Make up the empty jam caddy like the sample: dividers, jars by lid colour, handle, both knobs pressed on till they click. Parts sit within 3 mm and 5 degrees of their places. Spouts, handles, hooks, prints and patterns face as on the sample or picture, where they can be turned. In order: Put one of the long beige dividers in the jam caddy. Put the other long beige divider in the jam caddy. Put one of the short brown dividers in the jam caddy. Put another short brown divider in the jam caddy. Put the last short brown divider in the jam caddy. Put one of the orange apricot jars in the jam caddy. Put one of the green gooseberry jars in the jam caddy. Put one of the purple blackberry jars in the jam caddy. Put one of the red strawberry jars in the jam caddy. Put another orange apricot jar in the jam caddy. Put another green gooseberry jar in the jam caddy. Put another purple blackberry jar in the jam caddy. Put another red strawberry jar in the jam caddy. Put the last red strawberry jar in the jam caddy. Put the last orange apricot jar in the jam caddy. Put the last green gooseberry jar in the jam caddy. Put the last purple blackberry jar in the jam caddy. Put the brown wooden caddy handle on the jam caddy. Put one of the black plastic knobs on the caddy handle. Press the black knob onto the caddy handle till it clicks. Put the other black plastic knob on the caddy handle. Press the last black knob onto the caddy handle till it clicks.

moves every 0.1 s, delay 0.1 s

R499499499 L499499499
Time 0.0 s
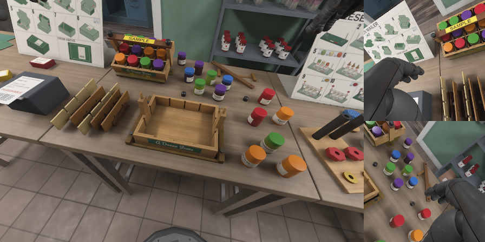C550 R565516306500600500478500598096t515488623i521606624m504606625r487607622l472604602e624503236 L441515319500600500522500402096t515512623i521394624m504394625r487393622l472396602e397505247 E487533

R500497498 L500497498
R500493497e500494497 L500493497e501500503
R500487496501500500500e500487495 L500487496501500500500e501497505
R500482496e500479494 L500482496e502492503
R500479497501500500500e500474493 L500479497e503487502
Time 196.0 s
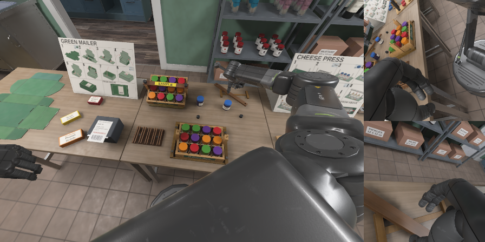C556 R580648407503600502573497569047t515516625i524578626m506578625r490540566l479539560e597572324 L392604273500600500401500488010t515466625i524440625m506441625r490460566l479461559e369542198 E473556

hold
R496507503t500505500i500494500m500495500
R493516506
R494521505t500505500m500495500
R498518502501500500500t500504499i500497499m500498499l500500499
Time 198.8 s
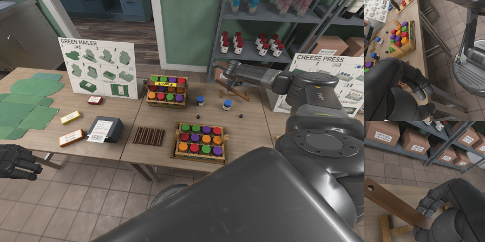C556 R578645409503600503565496576018t515529624i524561626m506562625r490540560l479540555e598571324 L392604273500600500401500488010t515466625i524440625m506441625r490460566l479461559e369542198 E473556

R494470487500467499500
R491472482500466500500
R488477477500466500500t503521493r500501498l500501498
R486482474500466500500
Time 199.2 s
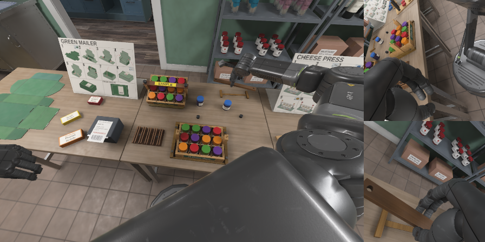C556 R575633405502600504526496597018t515529624i525561626m507562625r490541558l478541553e609562315 L392604273500600500401500488010t515466625i524440625m506441625r490460566l479461559e369542198 E473556

R484488472500466500500
R484492471500466500500r499501499
R484495470500466500500
R484497470500467500500
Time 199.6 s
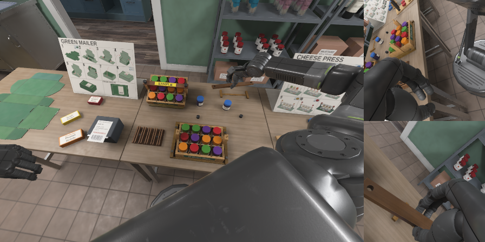C556 R569628394501600505477496597018t515529624i525561626m507562625r490542556l478542551e617556307 L392604273500600500401500488010t515466625i524440625m506441625r490460566l479461559e369542199 E473556

R483498470500466500500
R483499471500466500500
R483500471500465500500
R483500470500465500500
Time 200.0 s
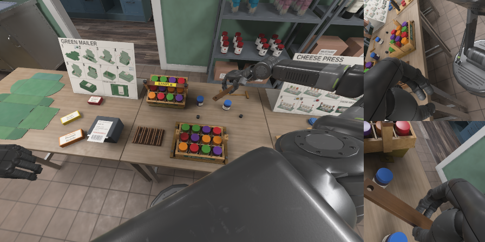C556 R562627381499600506431495572018t515529624i525561626m507562625r490542556l478542551e620552302 L392604273500600500401500488010t515466625i524440625m506441625r490460566l479461559e369542199 E473556

R483500470500465501500
R483500470500465501500
R483500470500466500500
R483500470500466500500
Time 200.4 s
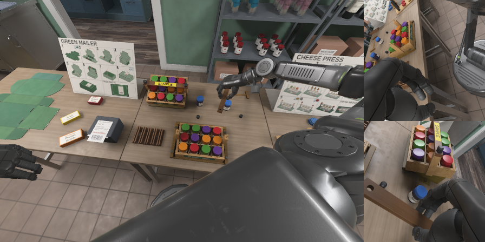C556 R556627370496600505407494537018t515529624i525561626m507562625r490542556l478542551e620552301 L392604273500600500401500488010t515466625i524440625m506441625r490460566l479461559e369542199 E473556

R483500470499466500500
R483500471499465500500
R484499471500466500500
R483499471500466501500
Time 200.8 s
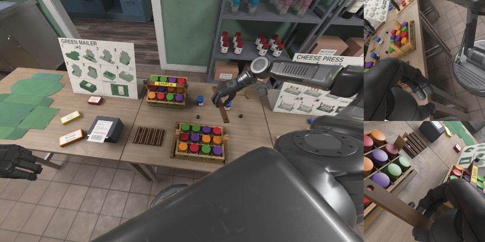C556 R549627358494600503401495489018t515529624i525561626m507562625r490542556l478542551e619554305 L392604273500600500401500488010t515466625i524440625m506441625r490460566l479461559e369542199 E473556

R484499471500466501500
R483499471500466501500t504521493i497488496r500501500e487508517
R483499471500466500500e486508517
R484499472500466500500e484509518
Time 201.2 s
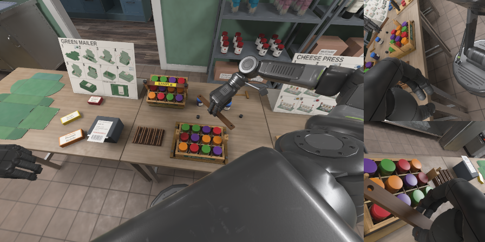C556 R541627344492600500421494439018t516529624i524561626m507562625r490543556l478542551e613559312 L392604273500600500401500488010t515466625i524440625m506441625r490460566l479461559e369542199 E473556

R484500471499466500500e483511518
R483499471500467500500e481510519
R483500471500468500500
R483499471500469501500
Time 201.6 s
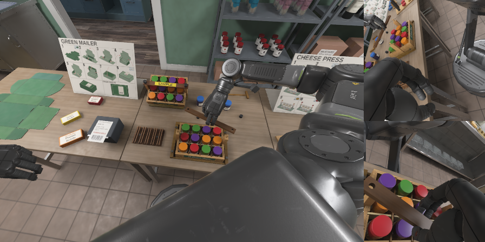C556 R534627332493600497458494409018t516529624i524562626m507562625r490543556l478542551e606563319 L392604273500600500401500488010t515466625i524440625m506441625r490460566l479461559e369542198 E473556

R486499474499477500500
R488499478499484500500
R493499487
hold
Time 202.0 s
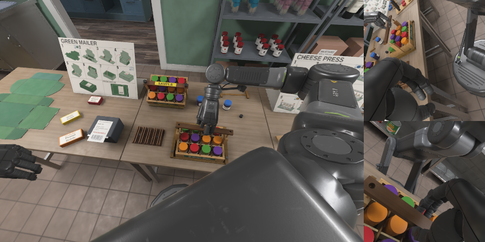C556 R529627323494600494485493401018t516529624i524562626m507562625r490543556l478542551e601566323 L392604273500600500401500488010t515466625i524440625m506441625r490460566l479461559e369542199 E473556

R501499499500500500500
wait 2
Rt502521493i498488496
R500500500
R500503501500499501500
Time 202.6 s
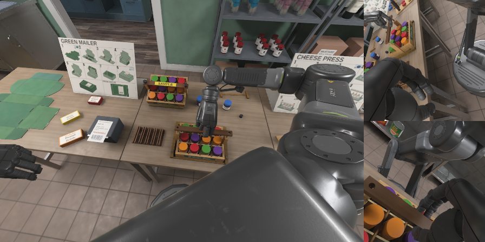C556 R528627322494600494488493401018t516529624i524562626m507562625r490543556l478542551e600566324 L392604273500600500401500488010t515466625i524440625m506441625r490460566l479461559e369542199 E473556

R500506501500499502500
R500507500499499502500
R501507500
R500508500
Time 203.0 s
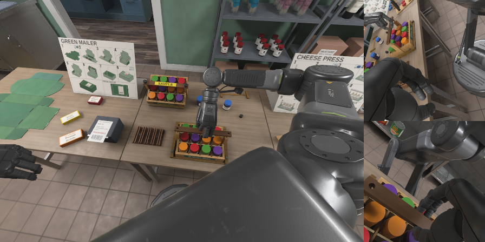C556 R528630322492599493489492401018t516529624i524562626m507562625r490543556l478542551e600567324 L392604273500600500401500488010t515466625i524440625m506441625r490460566l479461559e369542199 E473556

R500509500
R500509499
R501509499
hold
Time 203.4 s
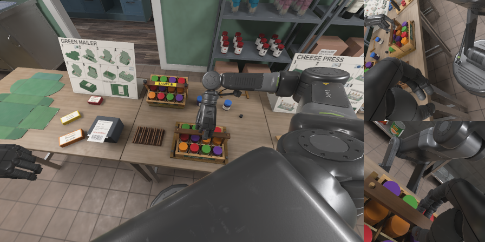C556 R528633322492599493489492401018t516529624i524562626m507562625r490543556l478542551e600568324 L392604273500600500401500488010t515466625i524440625m506441625r490460566l479461559e369542199 E473556

Rt501521493
R500499500
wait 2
Rt500511497i499494498m500496498
Rt501500500i500499500m500499500
Rt500499500i500501500m500501500
Rt500499500i500502500m500502500
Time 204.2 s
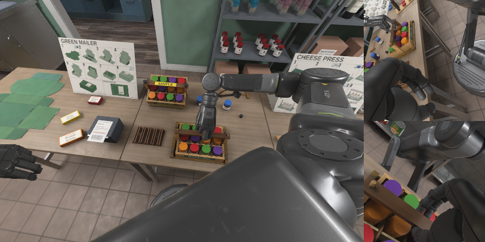C556 R528634322492599493489492401021t516527625i524563626m507563625r490543556l478542551e599569324 L392604273500600500401500488010t515466625i524440625m506441625r490460566l479461559e369542199 E473556

Rt500499500i500502500m500503500
Rt500498500i500503500m500503500
Rt500493500i500508500m500507500r500498503l501498502
R500500500t499495500r500497504l501498503
Rr500498506l501498506
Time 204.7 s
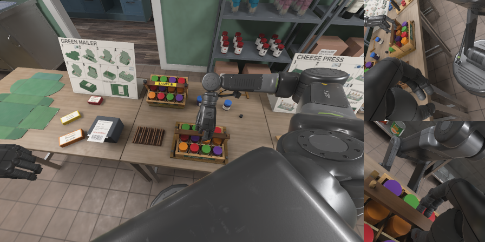C556 R528634322492599493489492401030t516523625i524569626m507569625r490542557l478541552e599569324 L392604273500600500401500488010t515466625i524440625m506441625r490460566l479461559e369542199 E473556

hold
hold
Rt500501500i500499500r500500502l500500502
R501493501r500500502l500500502
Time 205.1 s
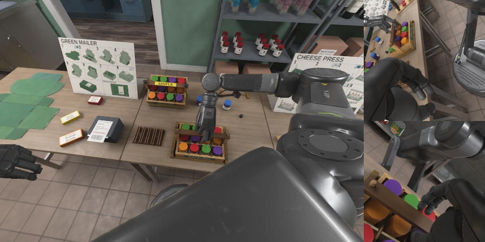C556 R528634322492599493489492401035t515521625i524572626m507571625r490540563l479539557e599569324 L392604273500600500401500488010t515466625i524440625m506441625r490460566l479461559e369542199 E473556

R501483502r500500502
R500480511501504500500r500500502
R498485526501509499500
R497493539500517499500e496495504
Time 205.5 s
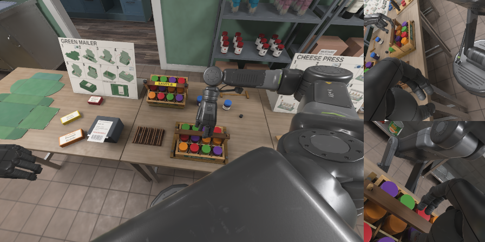C556 R528628327492600494483493402034t515522625i524571626m507571625r490540565l478539559e600567324 L392604273500600500401500488010t515466625i524440625m506441625r490460566l479461559e369542199 E473556

R497500544500524498500r500500501e497496503
R498504545500529498500
R498508543501531497500
R498511541501532497500
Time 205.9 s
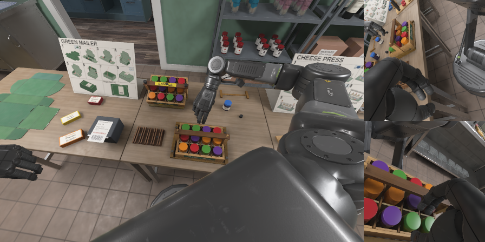C556 R527629343493600496453493412034t515522625i524571626m507571625r490540566l478539559e599566325 L392604273500600500401500488010t515466625i524440625m506441625r490460566l479461559e369542198 E473556

R498516540500532498500
R498523535500531498500
R498531529500530498500
R499533520500525498500e498509499
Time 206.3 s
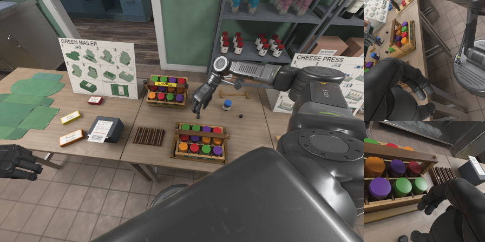C556 R526637359496600498419495442034t515522625i524571626m507571625r490540566l478539559e598569325 L392604273500600500401500488010t515466625i524440625m506441625r490460566l479461559e369542199 E473556

R500528510500517499500e499506499
R500519503501510500500
hold
R500502498500501500500
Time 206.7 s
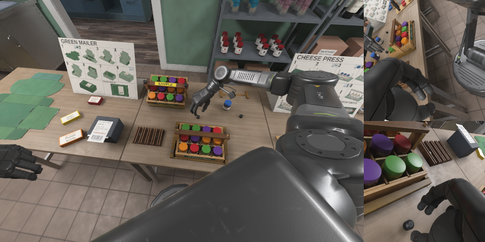C556 R526647363497600499408496461034t515522625i524571626m507571625r490540566l478539559e597572325 L392604273500600500401500488010t515466625i524440625m506441625r490460566l479461559e369542198 E473556

hold
hold
R500510499t500504500i500495500m500497500
R500520499t500505500m500495500
R500523499t500502499i500498499m500498500
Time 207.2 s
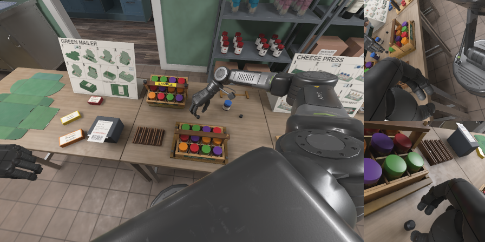C556 R526650363497600498408496461030t515524625i524569626m507570625r490540566l478539559e596574325 L392604273500600500401500488010t515466625i524440625m506441625r490460566l479461559e369542199 E473556

R500519500t500506499i500496499m500497500r500500499
R500511500t500501500i500499500r501500500
Rr501500500
Rr500500501
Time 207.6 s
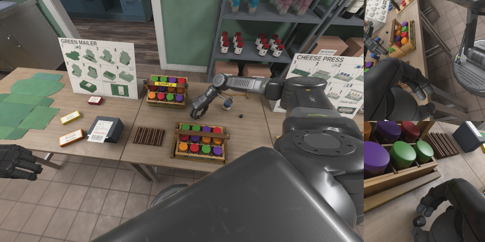C556 R526657363497600498408496461022t515529624i524565625m507566625r490540566l478539559e594577325 L392604273500600500401500488010t515466625i524440625m506441625r490460566l479461559e369542198 E473556

Rr499500500
hold
hold
hold
R501500500t499499500
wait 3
Rt500504500i500494500m500495500
hold
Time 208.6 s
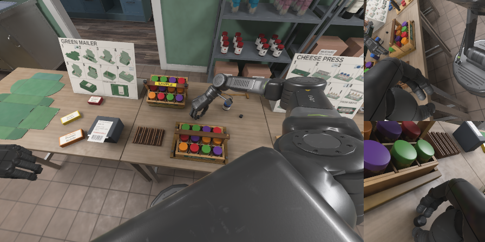C556 R526657363497600498408496461023t515528624i524566626m507566625r490540566l478539559e594577325 L392604273500600500401500488010t515466625i524440625m506441625r490460566l479461559e369542199 E473556

Rt500505500i500493500m500495500
Rt500505500i500493500m500495500
Rt500505500i500493500m500495500
Rt500500499i500498499m500495500
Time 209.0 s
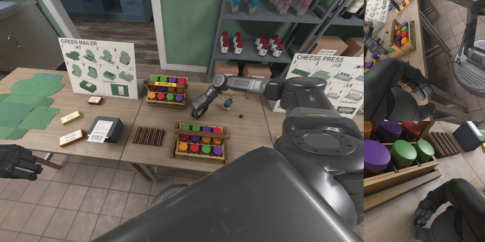C556 R526657363497600498408496461013t515531625i524558626m507560626r490540566l478539559e594577325 L392604273500600500401500488010t515466625i524440625m506441625r490460566l479461559e369542199 E473556

Rt500505498i499496498m500499499
Rt501510497i499495498m499498498r500500498l501500498
R501494500r500500497
R501482499t501509498l501500497
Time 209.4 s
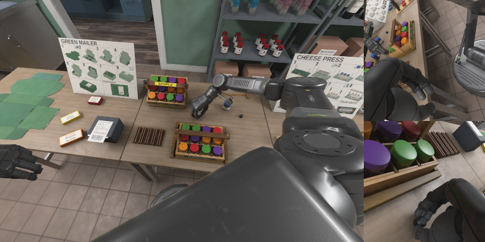C556 R526657363497600498408496461011t515532624i524557626m506559625r490540564l479539558e594576325 L392604273500600500401500488010t515466625i524440625m506441625r490460566l479461559e369542198 E473556

R500466499501503500500m500497499r500500497
R499453498500507500500t501507499r500500497l500500498
R495447493500512500500t501506499i499496499l500500498e521473492
R488450483500516500500r500501498l500501498
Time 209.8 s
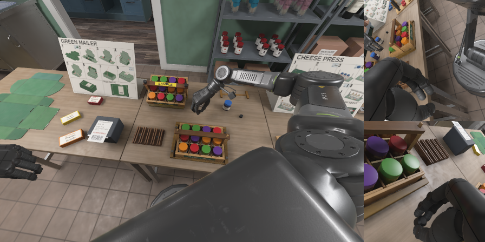C556 R526643363497600499405497468011t515532625i524557626m506559625r490540562l479539556e599571323 L392604273500600500401500488010t515466625i524440625m506441625r490460566l479461559e369542198 E473556

R480460472500519500500m500498499
R473471462500520500500
R468482457499520500500t501507498i499496498r500501499
R466491455499520500500t501508498m500497499
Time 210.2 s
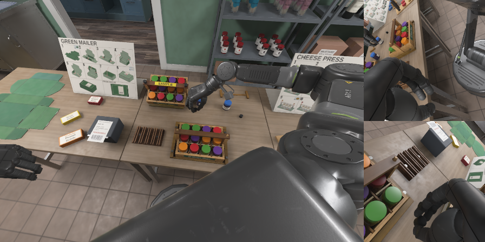C556 R517628351497600501400498493011t515532625i524557626m506559625r490541560l479540554e607562319 L392604273500600500401500488010t515466625i524440625m506441625r490460566l479461559e369542199 E473556

R467496456499519500500i498495498r500501498l500501499
R467498455500519501500
R470499460500517501500t502508498l500501499
R476499470500514501500r500501499
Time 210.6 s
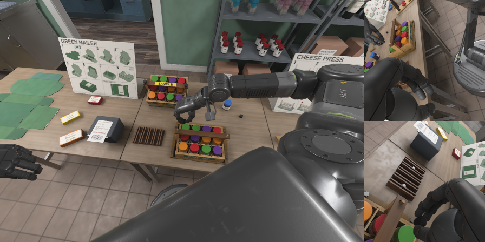C556 R502626331497600501402497522011t515532625i524557626m506559625r490542558l478541553e604565321 L392604273500600500401500488010t515466625i524440625m506441625r490460566l479461559e369542199 E473556

R485499483500509501500
R494499493
Rt501506498i500496499m500498499
R501500500r500499501l501499500
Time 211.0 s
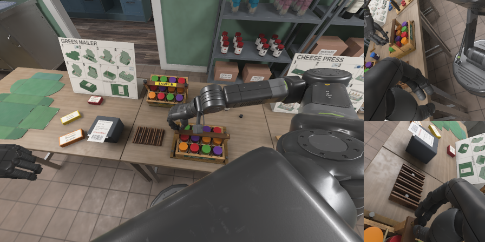C556 R498626326497600501404497529011t515532625i524557626m506559625r490543558l478541553e601568323 L392604273500600500401500488010t515466625i524440625m506441625r490460566l479461559e369542199 E473556

Rl501499501
hold
R500502500499500500500
R500504501498501500500
